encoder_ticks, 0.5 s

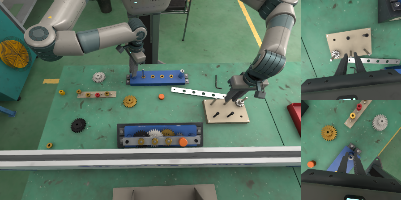R joints 85 30 -99 134 -103 97 -5, 424 -142 73, 7 -19 -98, -94 -35 0, 20. L joints 82 42 -84 84 -96 90 -148, 686 310 96, 0 0 -100, -16 -99 0, 25. Torso joints 739. Base. Camera 933 -126 736, -44 7 -90, 18 98 -1
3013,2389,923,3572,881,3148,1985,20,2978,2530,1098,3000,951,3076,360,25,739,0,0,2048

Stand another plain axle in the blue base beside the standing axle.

3010,2390,921,3571,877,3147,1984,0,2967,2529,1095,2997,943,3063,358,25,739,0,0,2048
